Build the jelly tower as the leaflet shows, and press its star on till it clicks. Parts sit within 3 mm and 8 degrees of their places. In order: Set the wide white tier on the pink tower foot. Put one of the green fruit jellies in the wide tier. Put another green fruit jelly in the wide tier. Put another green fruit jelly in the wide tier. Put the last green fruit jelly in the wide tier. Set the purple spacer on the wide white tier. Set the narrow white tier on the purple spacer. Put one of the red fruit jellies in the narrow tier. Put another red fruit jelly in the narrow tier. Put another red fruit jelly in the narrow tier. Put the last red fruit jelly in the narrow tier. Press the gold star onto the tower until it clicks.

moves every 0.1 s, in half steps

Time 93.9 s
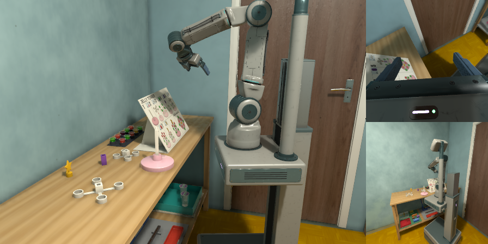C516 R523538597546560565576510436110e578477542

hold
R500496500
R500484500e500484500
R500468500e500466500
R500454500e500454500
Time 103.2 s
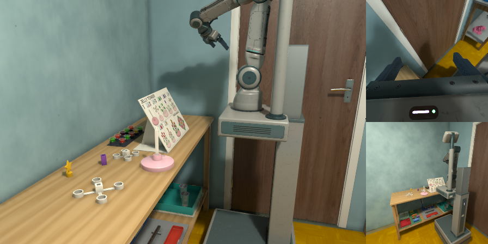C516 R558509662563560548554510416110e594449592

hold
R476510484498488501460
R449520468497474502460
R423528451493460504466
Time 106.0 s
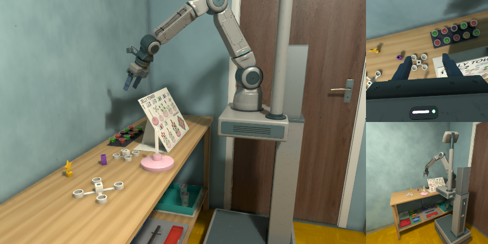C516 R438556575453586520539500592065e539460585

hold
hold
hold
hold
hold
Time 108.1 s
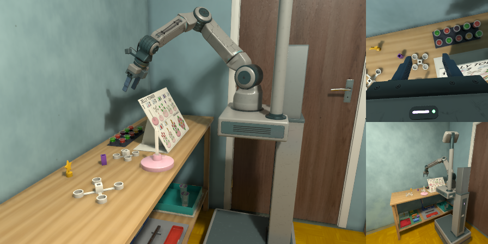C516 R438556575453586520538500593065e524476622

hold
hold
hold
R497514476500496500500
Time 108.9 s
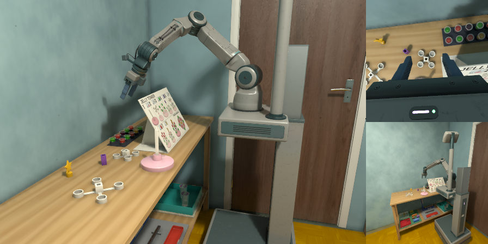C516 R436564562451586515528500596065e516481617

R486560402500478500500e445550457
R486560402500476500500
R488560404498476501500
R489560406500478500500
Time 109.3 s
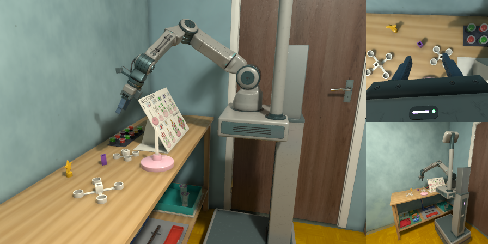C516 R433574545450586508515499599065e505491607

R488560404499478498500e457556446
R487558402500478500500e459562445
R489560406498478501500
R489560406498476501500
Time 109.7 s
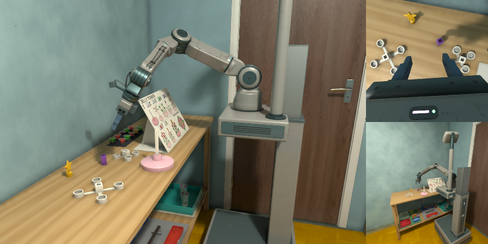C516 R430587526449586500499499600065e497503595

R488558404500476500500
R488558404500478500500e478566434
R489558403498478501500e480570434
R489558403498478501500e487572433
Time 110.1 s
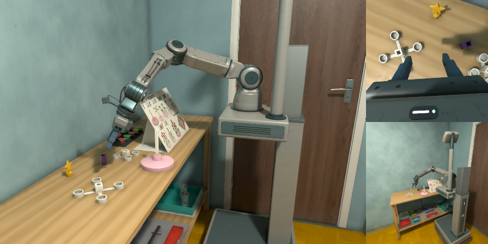C516 R427600504451587491482500598065e492517582

R488558404500476500500e493572429
R489558406500478500500e500572427
R487554411498478501500e503572430
R490544426498482501500
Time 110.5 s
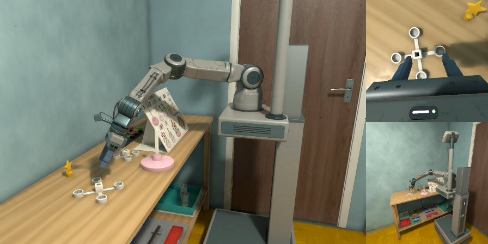C516 R425612485453587484466500594065e492531567

R492532446498486501500
R495516470
hold
hold
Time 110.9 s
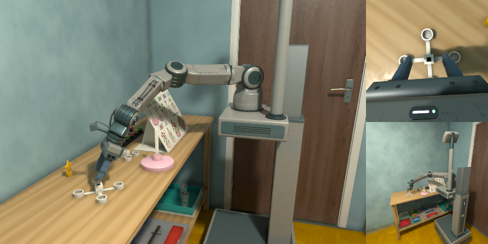C516 R424617477454587480461500592065e493538560

hold
hold
R496522500500500500478
R494544501
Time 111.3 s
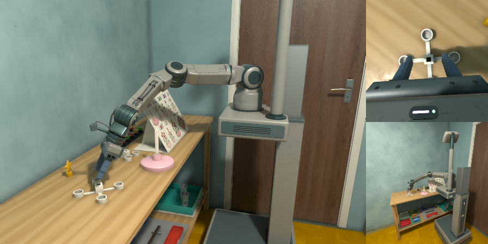C516 R424618477454587480461500592047e493539560

R494558501
R496552500
R498548501
R500544500e504536495
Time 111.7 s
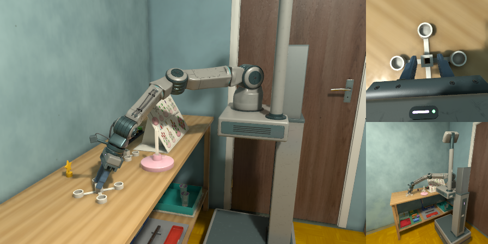C516 R423629478454587480461500592043e494546557

R498526501
R501510502
hold
R500500500
hold
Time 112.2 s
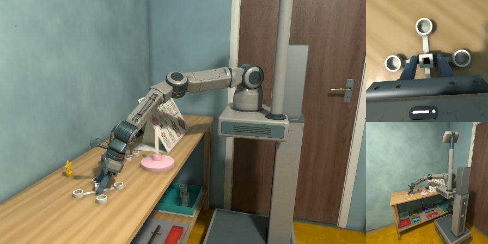C516 R422633478454587480461500592043e494549557

R500500500501502502460
R500500500501500502460
R500500500500500500463
hold
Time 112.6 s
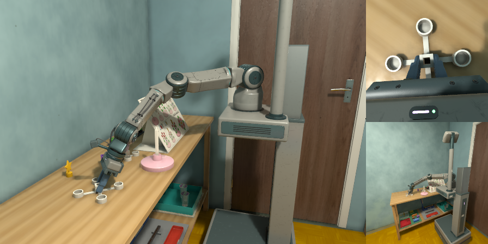C516 R422633478454587481461500592025e494549557

hold
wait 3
R500472500
R500442500500502500500
R500408504500510500500
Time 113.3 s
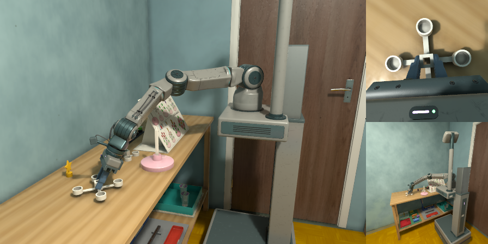C516 R422627477454587481462500592025e494545558

R506398510500520500500e497430511
R524398523500524500500e497418530
R545410543499524498500
R561426561501524497500
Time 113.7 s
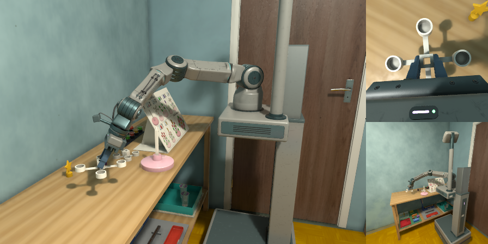C516 R427608482451586487476500597025e493529563

R572442571501524497500
R579452574502524499500e511414559
R581454577502524499500e515420559
R581452577501526497500e521424553
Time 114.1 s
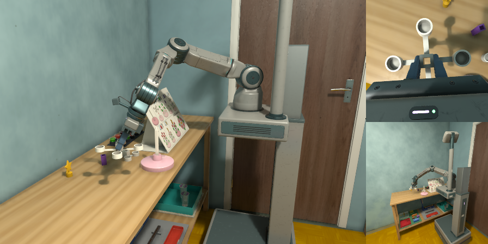C516 R442596496449586496492500600025e495510575

R580452575501526497500e527424547
R581452574501524497500e530426545
R581452574501524497500e535428544
R581452574502524499500e540432541
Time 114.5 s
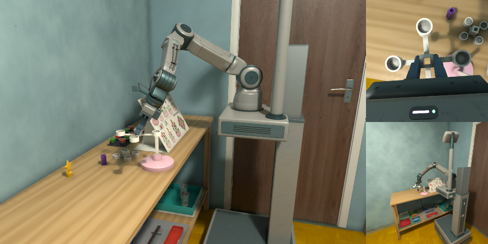C516 R458587511450586504509500600025e501495585

R580452573502526499500e544434541
R580456573501526497500
R577466570501524497500
R556498552502520499500
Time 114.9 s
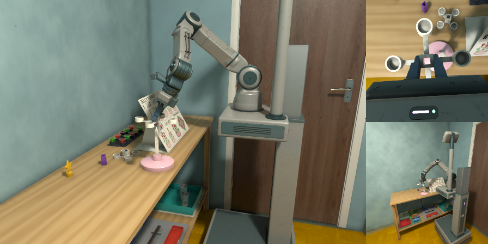C516 R474578526451586513526500597025e511482593

R533528531502516499500
R514530510
R504514502
hold
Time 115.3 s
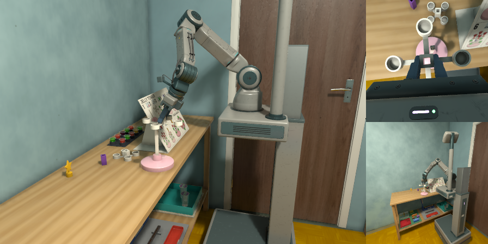C516 R478582530453586517532499595025e511482592

hold
hold
hold
R485506514
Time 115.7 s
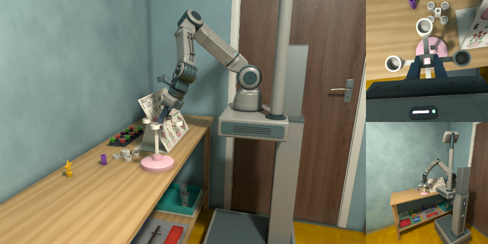C516 R478582530453587516532500595025e511482592

R472516527498498501500e490512525
R466522533498496501500
R471522530
R481524519501498502500
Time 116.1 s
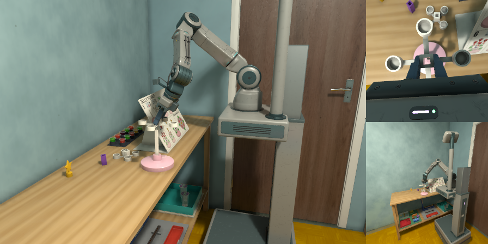C516 R473585535452586515531500595025e509484597

R491526508
R497528502
R500524500
R500516500
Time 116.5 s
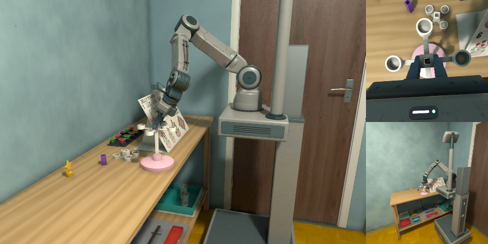C516 R471591536451586515530500595025e507487596

hold
hold
hold
R501534502e481526495
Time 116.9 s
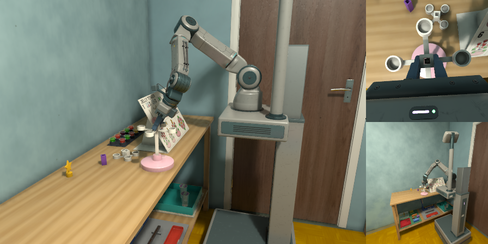C516 R471592536451586515530500595025e507487596

R501568502e467550488
R501596502e457570480
R503598501e459572476
R503584501e466564479
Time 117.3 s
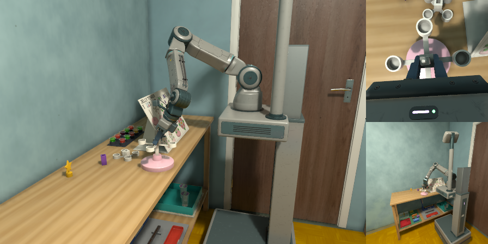C516 R471611536451586515530500595025e499500593

R503566501e476550484
R503546501501500497500e485536491
R503532501
R501518502
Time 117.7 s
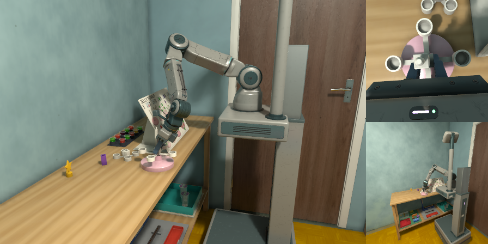C516 R471620536451586515530500595025e495508590

hold
hold
R501500502500500500521
hold
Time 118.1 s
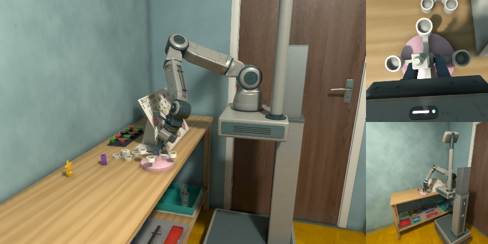C516 R471620536451586515530500595045e495508590

hold
hold
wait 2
R500472500
R500444500499502498500
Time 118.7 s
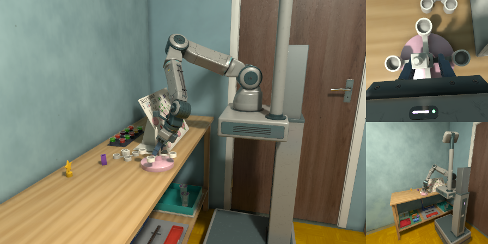C516 R471619536452586515530500595046e495507590

R498412501498512497500e529438520
R493402504499522494500e532438525
R467414518497526492500e527452533
R439442535497528492500e516476537
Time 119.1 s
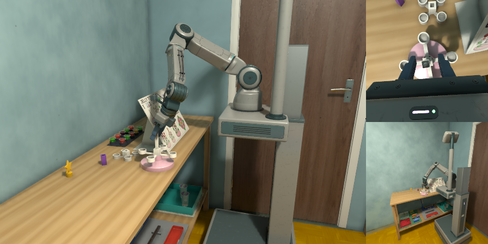C516 R469601538457588520541500591046e501495595

R416474550496528493500e501504539
R405498552496528493500e489524535
R403512553496526493500e483536529
R402514554496526493500e480542524
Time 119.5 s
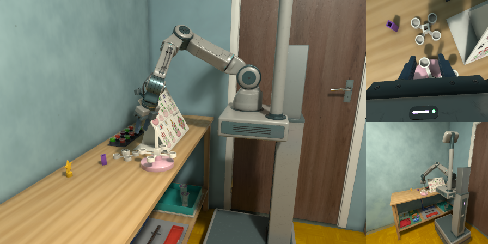C516 R451598548466591524558500581046e500499602

R404514557494528494500e480544522
R405512559494528494500e481546519
R411514565495526496500e483548518
R417516575495526496500
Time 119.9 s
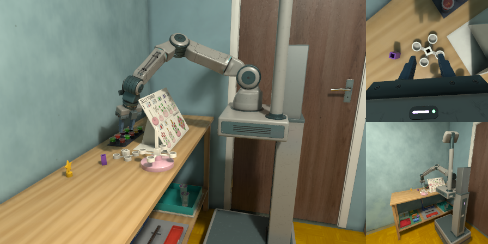C516 R434601558475593526571499570046e496508606

R430518584493528497500
R441516591493528497500
R458516599493526497500
R472518607492526495500e504530552
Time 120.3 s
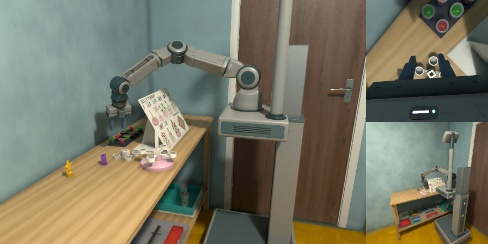C516 R420605578484595526585500553046e495516612

R490520610492528495500e510526562
R503520611493528497500
R517518607492528498500
R526516602492526498500
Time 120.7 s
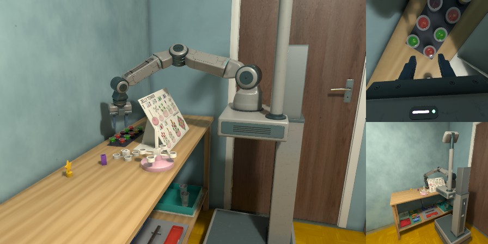C516 R420609601492597523593500536046e497519624

R525512586493522497500
R518510564496516498500e519504542
R510506531497508499500
R505502511
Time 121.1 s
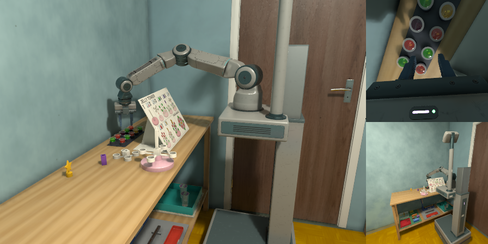C516 R424611614495598520597500524046e501519633

hold
hold
hold
R502526499500500500503
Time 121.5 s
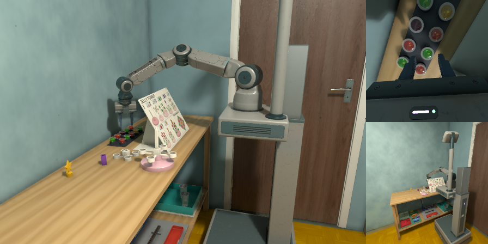C516 R424611614495598520597500524046e502519634

R502552496
R502566496
R501560497
R502554499
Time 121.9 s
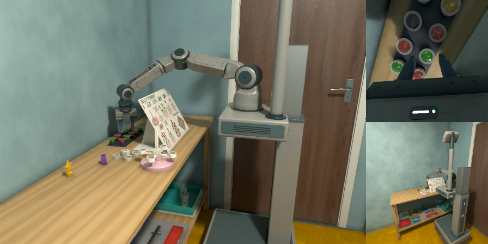C516 R424622614495598520597500524049e499525632

R500548500e491534496
R500528500e496522500
Re498510501
hold
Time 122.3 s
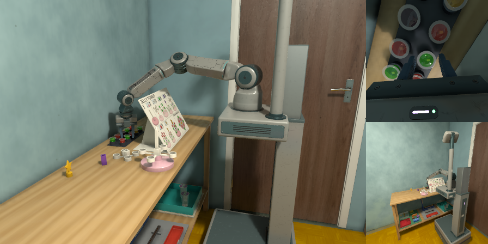C516 R424629614495598520597500524049e498530632

R500500500
hold
R501500502500500500497
R501500502500500500496
R500500500
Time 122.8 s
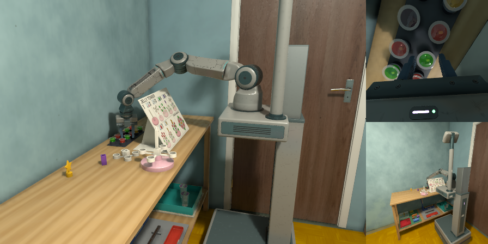C516 R425628614495598520597500524049e499530632

hold
hold
R500500500500500500497
hold
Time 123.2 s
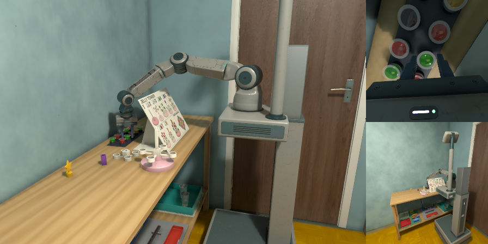C516 R424629614495598520597500524042e498530632

R500500500500500500497
hold
R500500500500500500497
hold
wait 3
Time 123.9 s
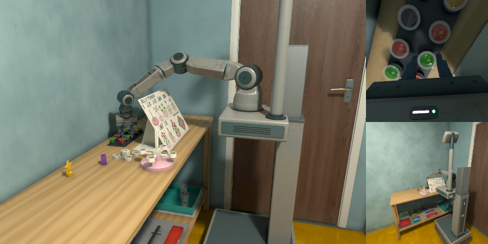C516 R424629614495598520597500524038e498530632

R500472500
R500448500
R500438500501494502500
R501448497500486500500
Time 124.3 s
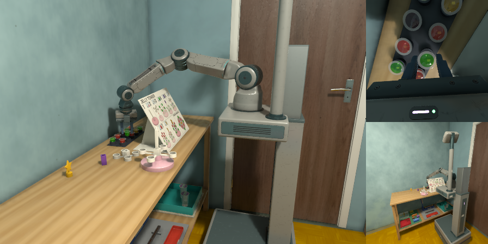C516 R424621614494598520597500526038e500524633

R495458489500480500500
R490464473500476500500e500488496
R482478441502466499500e489502479
R473488411500456500500
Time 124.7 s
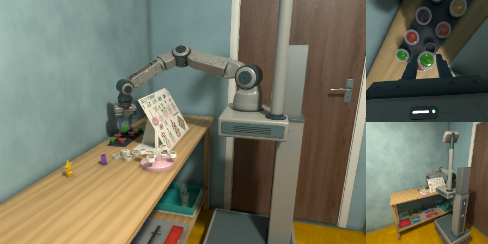C516 R423614610492598519592500539038e500521632

R467494391500448500500
R470494387500446500500
R480494385500446500500
R493492387500448500500e483508454
